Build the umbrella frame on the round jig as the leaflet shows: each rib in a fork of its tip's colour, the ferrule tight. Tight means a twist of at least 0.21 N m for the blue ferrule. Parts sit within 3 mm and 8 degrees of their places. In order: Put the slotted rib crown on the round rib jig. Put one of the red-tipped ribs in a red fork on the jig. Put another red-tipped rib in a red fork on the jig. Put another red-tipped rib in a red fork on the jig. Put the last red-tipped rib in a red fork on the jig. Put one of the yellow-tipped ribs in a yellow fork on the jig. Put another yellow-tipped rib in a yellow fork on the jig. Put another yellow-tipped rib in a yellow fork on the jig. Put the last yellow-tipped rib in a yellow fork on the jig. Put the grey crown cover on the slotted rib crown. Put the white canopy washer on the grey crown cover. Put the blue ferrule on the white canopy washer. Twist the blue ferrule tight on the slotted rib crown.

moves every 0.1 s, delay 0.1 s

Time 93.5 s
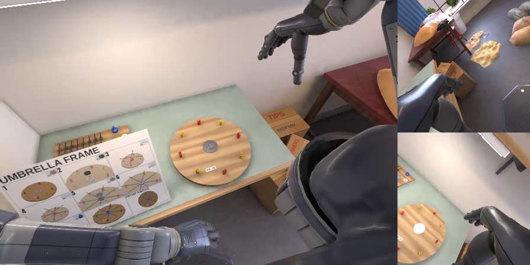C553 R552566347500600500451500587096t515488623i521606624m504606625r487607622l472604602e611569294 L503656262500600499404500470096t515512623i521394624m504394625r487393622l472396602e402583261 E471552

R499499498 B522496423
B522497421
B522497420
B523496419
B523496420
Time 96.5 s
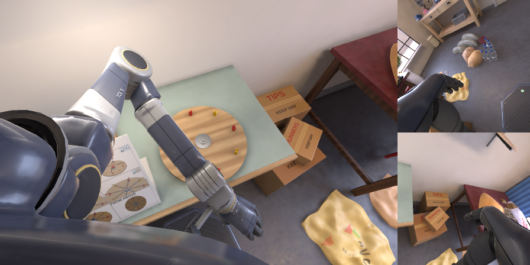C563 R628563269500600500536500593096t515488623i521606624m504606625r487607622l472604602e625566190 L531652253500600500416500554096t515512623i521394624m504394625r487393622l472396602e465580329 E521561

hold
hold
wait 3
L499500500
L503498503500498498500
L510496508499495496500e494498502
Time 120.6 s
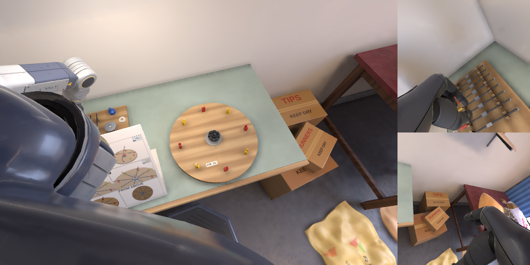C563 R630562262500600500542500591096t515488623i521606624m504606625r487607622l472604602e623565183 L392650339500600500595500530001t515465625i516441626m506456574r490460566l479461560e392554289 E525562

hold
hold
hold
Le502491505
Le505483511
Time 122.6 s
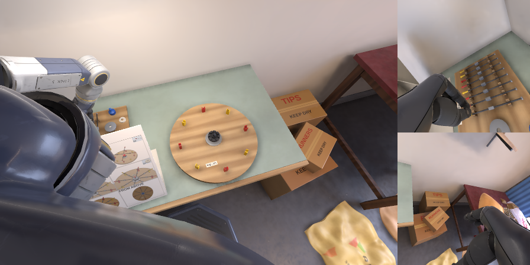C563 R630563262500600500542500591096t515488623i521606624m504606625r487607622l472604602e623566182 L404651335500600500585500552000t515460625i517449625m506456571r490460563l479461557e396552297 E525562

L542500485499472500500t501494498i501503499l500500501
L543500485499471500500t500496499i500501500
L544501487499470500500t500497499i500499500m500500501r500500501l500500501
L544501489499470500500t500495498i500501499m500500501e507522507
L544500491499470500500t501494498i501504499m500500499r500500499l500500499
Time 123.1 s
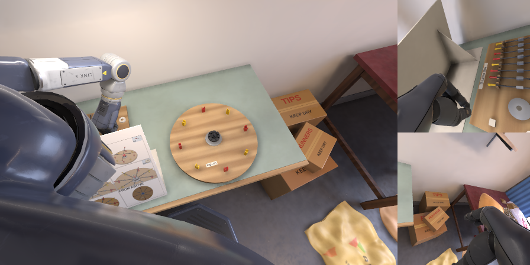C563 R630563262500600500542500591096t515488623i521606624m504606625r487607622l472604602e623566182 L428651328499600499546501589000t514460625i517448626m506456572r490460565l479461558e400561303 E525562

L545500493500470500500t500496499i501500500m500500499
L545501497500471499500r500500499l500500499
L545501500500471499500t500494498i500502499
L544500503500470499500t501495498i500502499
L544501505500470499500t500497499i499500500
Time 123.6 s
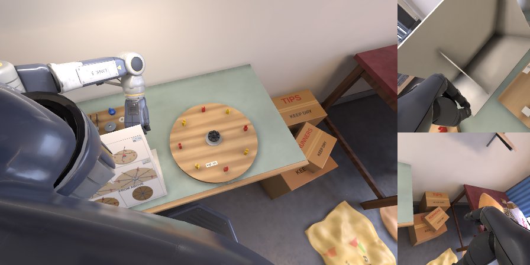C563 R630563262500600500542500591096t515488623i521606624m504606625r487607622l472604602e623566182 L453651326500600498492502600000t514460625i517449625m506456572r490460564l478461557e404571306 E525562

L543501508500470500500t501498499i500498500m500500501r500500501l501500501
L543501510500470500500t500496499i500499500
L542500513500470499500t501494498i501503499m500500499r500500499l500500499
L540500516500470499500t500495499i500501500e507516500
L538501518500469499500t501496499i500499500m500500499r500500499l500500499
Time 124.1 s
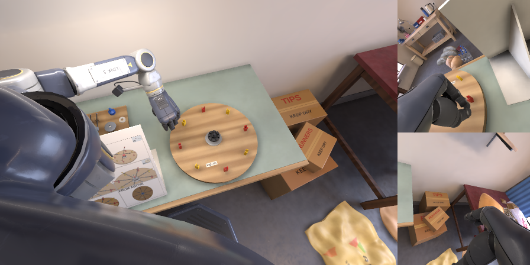C563 R630563261500600500542500591096t515488623i521606624m504606625r487607622l472604602e623566182 L478651333501600497435503576000t514460625i518450625m506456571r490460563l478461557e409580309 E525562

L538501520501469499500i500500499m500500501r500500501l500500501
L536500521501469499500t501494498i501503499m500500499r500499500l501499500
L534500522501469499500t500497499i500499500m500500499
L533501522501469499500t500498499m500500501r499500500l501500500
L532501522501469499500r500500501l500501501
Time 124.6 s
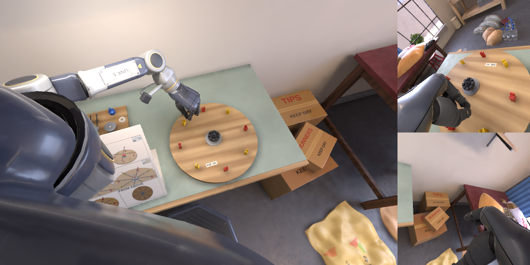C563 R630563261500600500542500591096t515488623i521606624m504606625r487607622l472604602e623565182 L498652345504600498404504528000t514461625i518450625m506456571r490459563l479460557e413585310 E525562

L531501519502469499500t501497499m500500502
L529502516502469500500t501496499r500500501l500500501e507496509
L522510513502473499500i500499500
L513520509502478499500
L505525505501486499500
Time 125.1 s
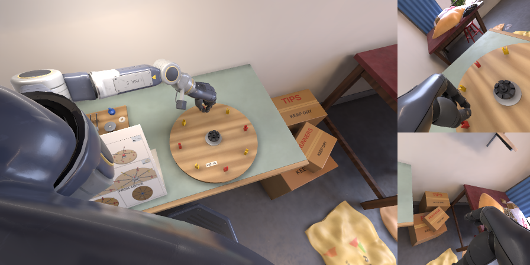C563 R630562261500600500542500591096t515488623i521606624m504606625r487607622l472604602e623565182 L512656353505600500403505476000t514461625i518450625m506456573r490460565l479461558e417585314 E525562

L500525502i500498500
L499517500501499500500
hold
hold
hold
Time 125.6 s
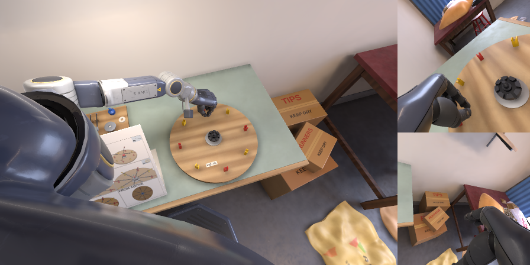C563 R630562261500600500542500591096t515488623i521606624m504606625r487607622l472604602e623565182 L512664354505600501404505471000t514461625i518450625m506456573r490460565l479461559e419588314 E525562

hold
hold
hold
Lt500497499
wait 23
L496485499500505500500
L490472499500512500500t500500499i500495501
L476473497500519501500t500504499i499488502m500500501r500500501l500500501
L463480495500524501500t500507500i498486502
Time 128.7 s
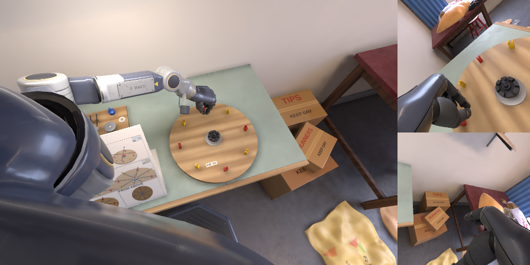C563 R630562261500600500542500591096t515488623i521606624m504606625r487607622l472604602e623565182 L509656353505600501402505483000t514462624i518449626m506456573r490459565l479461559e415584313 E525562

L455489495500527500500t501506500i498488501m500500501r500500501
L453496495500529500500t500503500i498492500m500500501
L454499494499531500500t501500500i499495500
L455500494499532501500i499496499
L456500495500532501500t500499500
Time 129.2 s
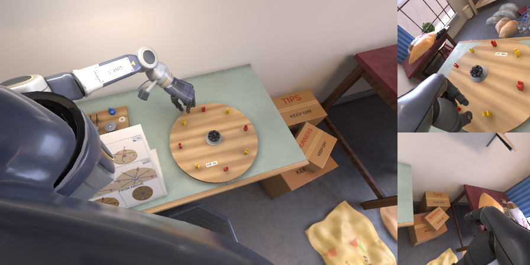C563 R630562261500600500542500591096t515488623i521606624m504606625r487607622l472604602e623565182 L486652350504600499407504535004t515467624i516440627m506457574r490460566l478461559e411582309 E525562

L458500495500532501500t500499500i500500498
L458500495500532501500i500502499
L459501494500532502500t500499500
L460501495500532502500
L460500495500533501500
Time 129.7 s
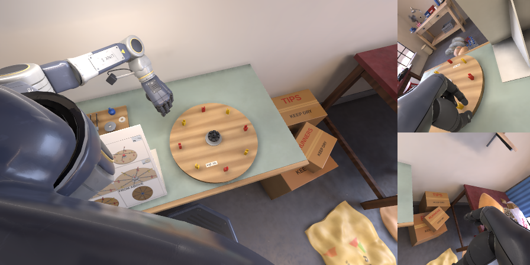C563 R630562261500600500542500591096t515488623i521606624m504606625r487607622l472604602e623565182 L464652348503600498443503582002t515466624i516440626m506456574r490460566l478461559e412577313 E525562

L460500495500533501500
L459500495500532502500
L459500494501532501500
L460500494501532501500
L460500494500532501500
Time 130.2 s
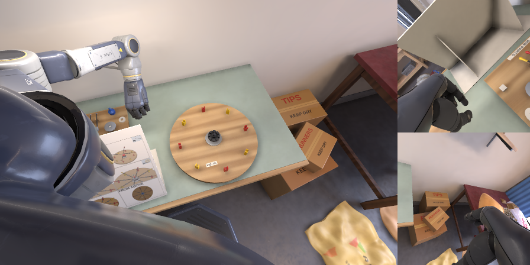C563 R630562261500600500542500591096t515488623i521606624m504606625r487607622l472604602e623565182 L442652345501600499500501600002t515466624i516440626m506456574r490460566l478461559e410570314 E525562

L459500495500532501500e490489492
L459500495501532501500
L458500495501532500500
L457500494500531500500
L456499494500531500500
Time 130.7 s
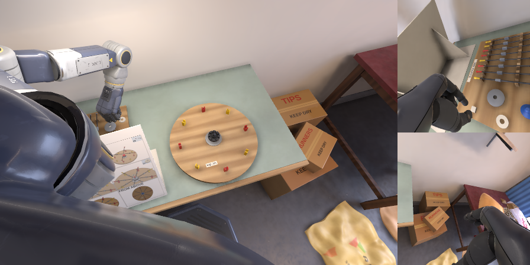C563 R630563261500600500542500591096t515488623i521606624m504606625r487607622l472604602e623565182 L419653343500600500557500582002t515466624i516441626m506456574r490460566l478461559e403562308 E525562

L454500494501530500500
L454502493501529500500
L458510494500527500500
L465520495500523500500e490502482
L478528497501516500500e493520485
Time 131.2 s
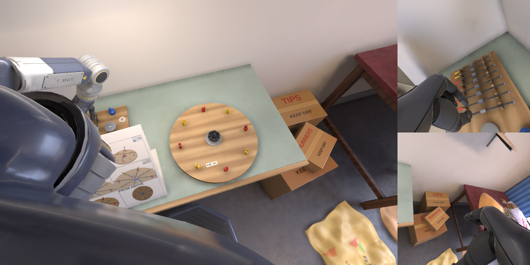C563 R630562262500600500542500591096t515488623i521606624m504606625r487607622l472604602e623565182 L398655340500600500589500545002t515466624i516441626m506456574r490460566l478461559e396555298 E525562

L492529499501510500500e497528490
L499518500
L500507499
L500500499
hold
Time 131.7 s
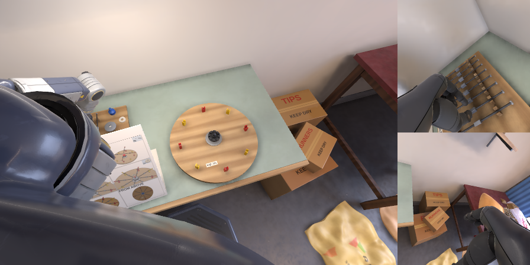C563 R630562262500600500542500591096t515488623i521606624m504606625r487607622l472604602e623565182 L392665340500600500596499529002t515466624i516441626m506456574r490460566l478461559e395564293 E525562

L500499499500500500500
hold
L500503499
L500508498
L500511498
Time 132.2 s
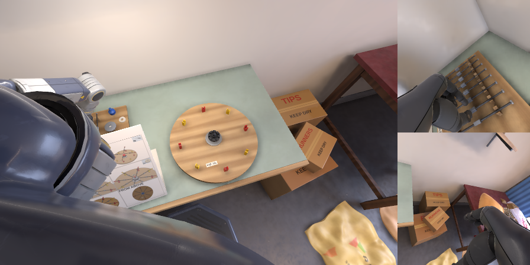C563 R630562262500600500542500591096t515488623i521606624m504606625r487607622l472604602e623565182 L392666339500600500596500529002t515466624i516441626m506456574r490460566l478461559e395564294 E525562

L500511498
L500510498
L500508499e501510498
L500505499e500510496
hold
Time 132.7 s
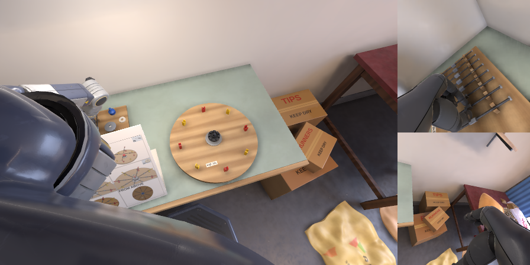C563 R630562262500600500542500591096t515488623i521606624m504606625r487607622l472604602e623565182 L392672339501600500596499529002t515466624i516441626m506456574r490460566l478461559e396569293 E525562

hold
hold
Lt500497501i500505500
Li501505500
Lt500496500i501506500
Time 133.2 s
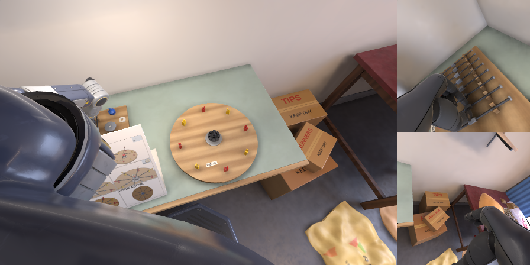C563 R630562262500600500542500591096t515488623i521606624m504606625r487607622l472604602e623565182 L392672339500600500596500529000t515464625i516443626m506456574r490460566l478461559e396569293 E525562

Lt500496500
Lt501494498i501506498m500500499
Lt501492497i501509496m500500497r500500497l501500497
L500498499
L500490499t501490497i502510497m500500497r500500497
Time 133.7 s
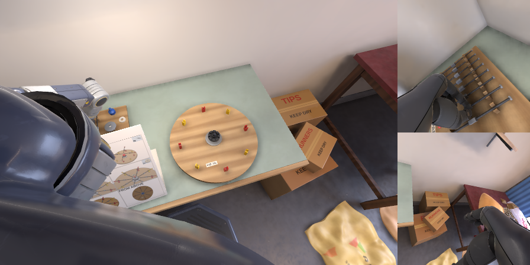C563 R630562262500600500542500591096t515488623i521606624m504606625r487607622l472604602e623565182 L392672339500600500596500529000t515463625i516445626m506456572r490459564l479461558e396569293 E525562

L499480499500499500500m500500497r500500497l500500498
L499471497500496500500t501491498m500500497l500500498
L501465495500492500500
L505460497500484500500m500500497r500499498l500499498
L511457502500477500500
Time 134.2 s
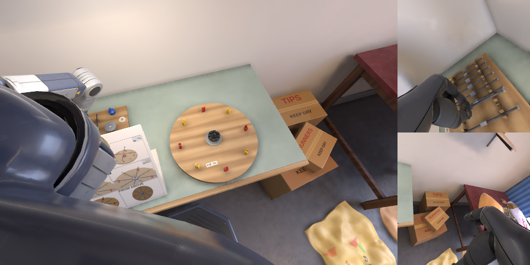C563 R630562262500600500542500591096t515488623i521606624m504606625r487607622l472604602e623565182 L393656338500600500591500542000t515463625i517446626m506456568r490459560l479460555e393559291 E525562

L519462509499472501500
L525470514499469500500m500499498r500499498l500499499e511503522
L532476515499469500500e514507525
L537481512499469500500e518496530
L542485510499469500500e521486532
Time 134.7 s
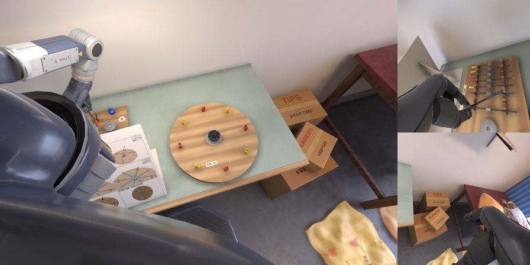C563 R630562262500600500542500591096t515488623i521606624m504606625r487607622l472604602e623565182 L405640344499600499560501580000t515463625i517446626m506455565r490458558l478459553e397558299 E525562

L546487508500470500500e520489528
L549490505500471500500e517495522
Re500499500 L550494503500471499500e514503516
L551497501500471499500
L552499501499471499500t502490497
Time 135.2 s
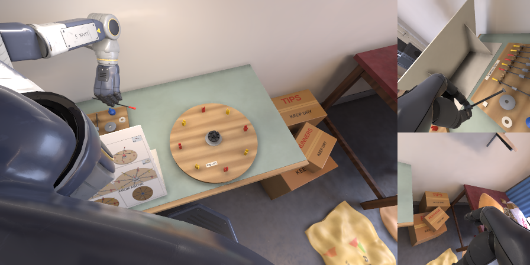C563 R630563261500600500542500591096t515488623i521606624m504606625r487607622l472604602e623565182 L431635347499600498508502600000t515463625i517446626m506455565r490458558l478459553e407554312 E525562

L552501500499471499500
L551503501500471499500
L551504501500471499500
L550505501500471499500
L549507502500471499500e502517499
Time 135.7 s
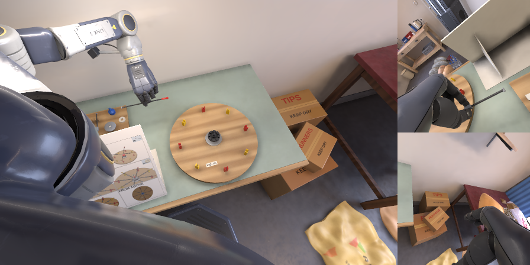C563 R630562261500600500542500591096t515488623i521606624m504606625r487607622l472604602e623565182 L462636348501600497451503587000t515463625i517446626m506455565r490458558l478459553e411562316 E525562

L548508503500470499500e502518499
L547509504500469499500e502515499
L546510505501469499500
L544511505501469499500
L542513505501469499500t503490497i500509497
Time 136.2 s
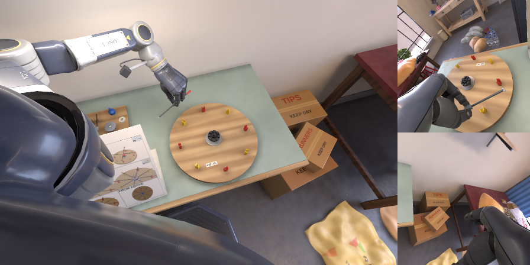C563 R630562261500600500542500591096t515488623i521606624m504606625r487607622l472604602e623565182 L487641351503600497412504547000t515463625i517446626m506455565r490458558l478459553e413569316 E525562

L540514505501468499500
L538515504501468499500
L537517502502468499500
L535519500502470499500
L526524499501474498500
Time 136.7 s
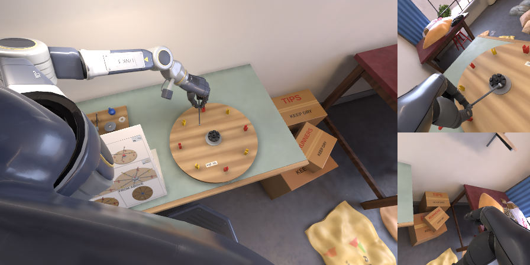C563 R630562261500600500542500591096t515488623i521606624m504606625r487607622l472604602e623565182 L508650353504600500401504490000t516463625i516445626m506455565r490458558l478459553e418567321 E525562

L515530500501480499500e521494515
L506531500502489499500e516506509
L501526500
L498515500
L498505499
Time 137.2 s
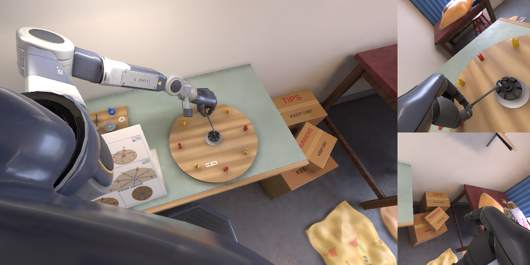C563 R630562261500600500542500591096t515488623i521606624m504606625r487607622l472604602e622565182 L512664353505600501404505471000t516463625i516445626m506455565r490458558l478459553e424570325 E525562

hold
hold
L500500501501502500500
L500501502501503500500
L499503502501502500500t501491497
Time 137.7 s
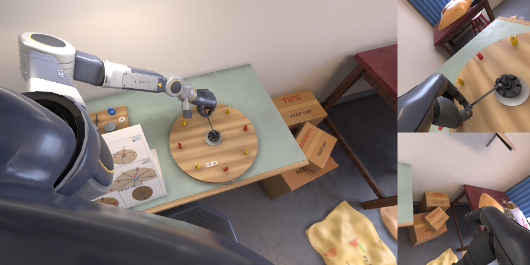C563 R630562261500600500542500591096t515488623i521606624m504606625r487607622l472604602e622565182 L512664354505600502404505474000t516463625i516445626m506455565r490458558l478459553e424572324 E525562

L499504500
L499504499
L500505499
L500505500
L500504499
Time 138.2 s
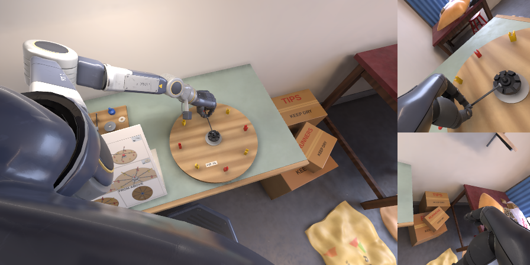C563 R630562261500600500542500591096t515488623i521606624m504606625r487607622l472604602e623565182 L512667355505600503403506474000t516463625i516445626m506455565r490458558l478459553e424574324 E525562

hold
L499500499
hold
hold
Lt500493498i501507498
Lt500498499i500502499
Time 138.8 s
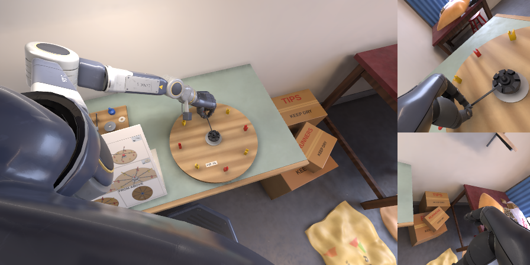C563 R630562261500600500542500591096t515488623i521606624m504606625r487607622l472604602e623565182 L512668354505600503404506474000t516463625i516445626m506455565r490458558l478459553e424575323 E525562

Lt500501500i500499500
Lt500502500i500498500
Lt500503500i499497500
Lt500504500i499496500
Lt500505500i499493500m500501503r500500502l501501502
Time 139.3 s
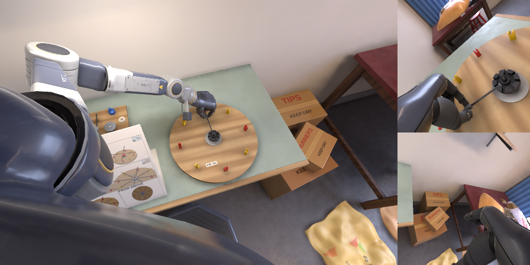C563 R630562261500600500542500591096t515488623i521606624m504606625r487607622l472604602e623565182 L512668354505600503404506474001t515466625i516443626m506455565r490458558l478459553e424575323 E525562

Lt500502499i500495499m500501505l501502503
Lm500499504r500502506l500501502
Li500499500m500499504r500501505l500500502
Lm500500502r500501505l500500502
Li500501500m500500502r500500502
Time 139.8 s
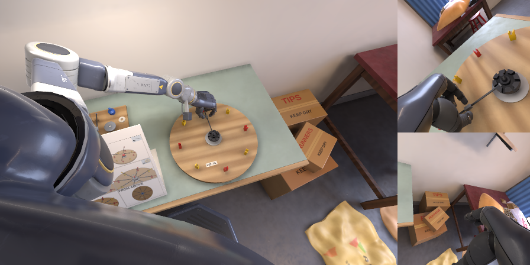C563 R630562261500600500542500591096t515488623i521606624m504606625r487607622l472604602e623565182 L512668354505600503404506474007t515468624i516437625m506455570r490460563l478460556e424575323 E525562

Lt500500501m500500502r500500502l500500502
hold
Ll500500502
L500497499500501500500t500499500i500501500m500501502
L500485498500502500500t500494498i500506498m500501501r500500499
L500472499500504501500t500498500i500502500r499500500
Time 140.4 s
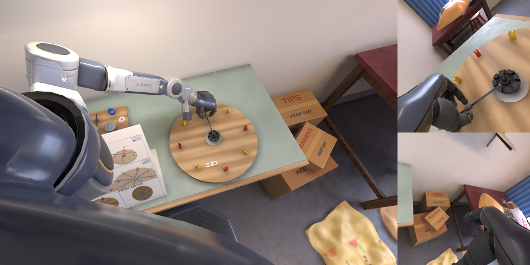C563 R630562261500600500542500591096t515488623i521606624m504606625r487607622l472604602e623565182 L512666354505600503403506475005t515468625i516439625m507456574r490460566l478460559e424573323 E525562

L496466504500512501500t500495499i500504499r500500499l501500500
L489467509500521501500t500491497i501508497m500500497r500500497l501500498
L479479513499527500500t500501500i500499500m499500500r500500501l501501500
L472492514499531500500m500500501r500500501
L467498509499532500500m500500502
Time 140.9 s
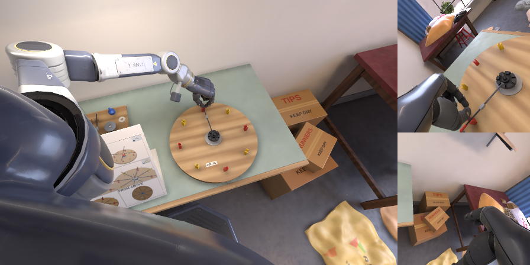C563 R630562261500600500542500591096t515488623i521606624m504606625r487607622l472604602e622565182 L508652358504600502400504503000t515460622i517446623m506456572r490460564l479461558e420574321 E525562

L463499503500532500500
L459500497500531501500i500499501
L456500492500531501500
L454500488500530501500
L452501486500529502500
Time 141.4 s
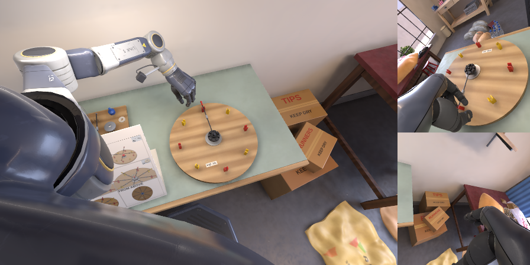C563 R630562261500600500542500591096t515488623i521606624m504606625r487607622l472604602e622565182 L488652359505600499419504559002t515466624i516440626m506456574r490460566l479461559e422576321 E525562

L451501485500529502500
L451501484500529502500
L451500484500528502500
L450500484500528501500
L450501484500529501500
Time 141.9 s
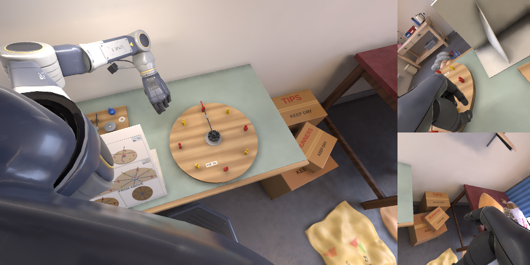C563 R630562261500600500542500591096t515488623i521606624m504606625r487607622l472604602e623565182 L459652350503600498465503594002t515466624i516440626m506456574r490460566l479461559e416570319 E525562

L450501485501529502500
L450500487501528502500
L450500488501528501500
L451500489500529501500
L451500490500529501500
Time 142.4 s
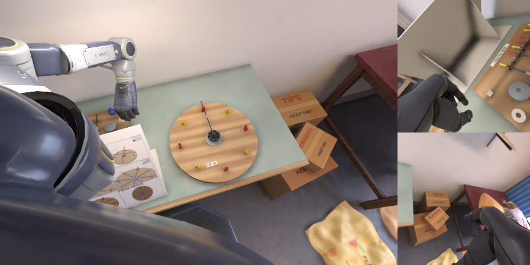C563 R630562261500600500542500591096t515488623i521606624m504606625r487607622l472604602e623565182 L433652343501600499518501598002t515466624i516440626m506456574r490460566l479461559e408563313 E525562

L451500492500529501500
L452500493501529500500
L453499493501530500500
L454499493501530500500
L454500493500529500500e482492473
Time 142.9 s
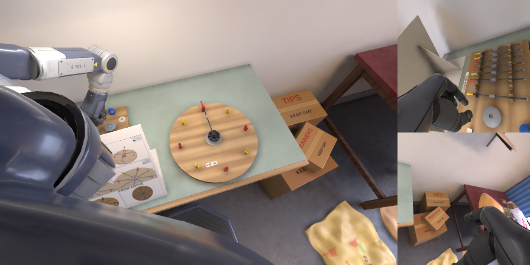C563 R630562261500600500542500591096t515488623i521606624m504606625r487607622l472604602e623565182 L409652339500600499563500577002t515466624i516440626m506456574r490460566l479461559e401555306 E525562

L455502493500529500500e481498468
L462511494501527500500e486501474
L470521496501523501500
L483528501501515500500e498517494
L495529503501508500500e499529495
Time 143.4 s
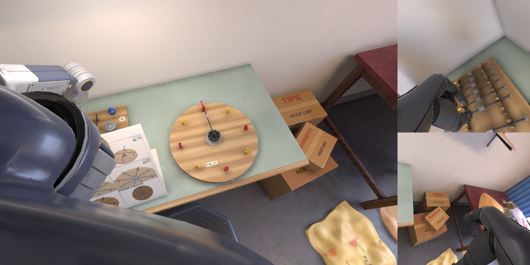C563 R630562262500600500542500591096t515488623i521606624m504606625r487607622l472604602e623565183 L386658337500600500594500534002t515466624i516440626m506456574r490460566l479461559e394556293 E525562

L500519502e500522497
Le500509498
hold
L501499499500500500500
hold
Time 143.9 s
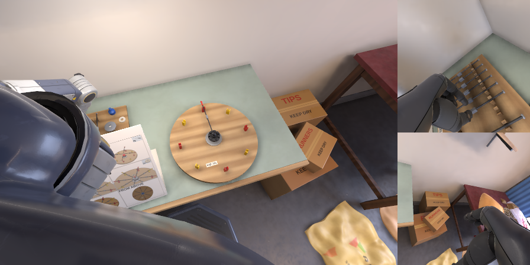C563 R630562262500600500542500591096t515488623i521606624m504606625r487607622l472604602e623565182 L386665337500600500596500529002t515466624i516440626m506456574r490460566l479461559e393562291 E525562

L500501499
L500505499
L500510499
L500512499
L500511498
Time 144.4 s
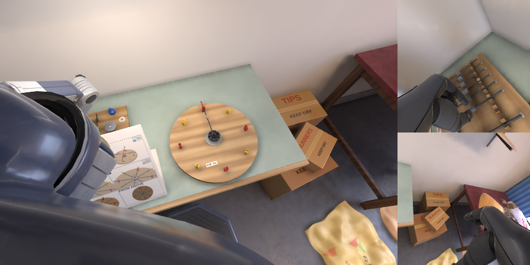C563 R630562262500600500542500591096t515488623i521606624m504606625r487607622l472604602e623565182 L386668338500600500596500529002t515466624i516440626m506456574r490460566l479461559e394564292 E525562

L500509499
L500507499
hold
L500500499
hold
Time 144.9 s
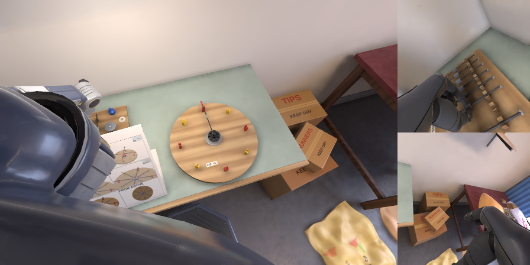C563 R630562262500600500542500591096t515488623i521606624m504606625r487607622l472604602e623565182 L386672337500600500596500529002t515466624i516440626m506456574r490460566l479461559e395567293 E525562

hold
hold
Lt500496500i501506500
hold
Lt500496500i501507499
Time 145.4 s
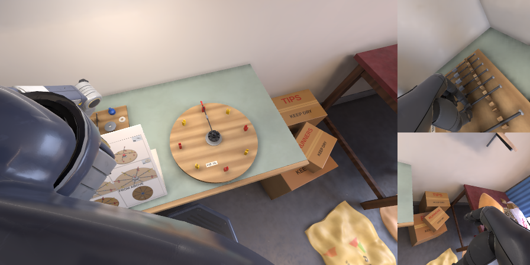C563 R630562262500600500542500591096t515488623i521606624m504606625r487607622l472604602e623565182 L386672337500600500596500529000t515464624i516443626m506456574r490460566l479461559e395567293 E525562

Lt500499500i500503499
Lt500495498i500507497m500500498r500500499l500499499
Lt501494498m500500497r500500497l500500498
L500498499t500493498i501508498m500500497l500500497
L500489499m500500497r500500497l501500497
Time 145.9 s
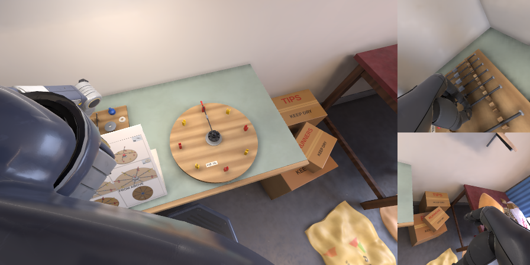C563 R630562262500600500542500591096t515488623i521606624m504606625r487607622l472604602e623565182 L386672337500600500596500529000t515463624i516445625m506456573r490460565l479461558e395567293 E525562

L501479499m500500497r500500497
L502470500m500500497r500500497l500499498
L508466501
L523467506t501493498m500500497r500499498l500499498
L540472511
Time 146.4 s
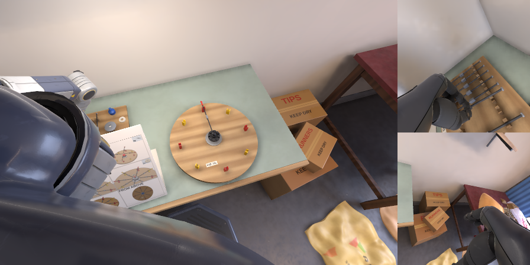C563 R630562262500600500542500591096t515488623i521606624m504606625r487607622l472604602e623565182 L388660338500600500596500529000t515463624i516446626m506456568r490460560l479460555e393558291 E525562

L552484514
L558494515r499499499l500499499e517509530
L560499514
L560500511500501500500
L560500509500506500500
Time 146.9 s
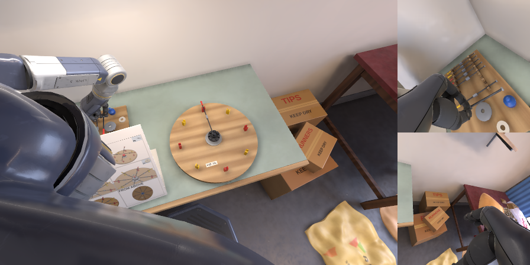C563 R630562262500600500542500591096t515488623i521606624m504606625r487607622l472604602e623565182 L419652346500600500596500529000t515463624i516446626m506456566r490458559l478459553e403559308 E525562

L559500506500512500500
L556500504500519500500e528506526
L553500501500525500500e528505523
L550500498500529501500e528502521
L547500495500530501500e528501519
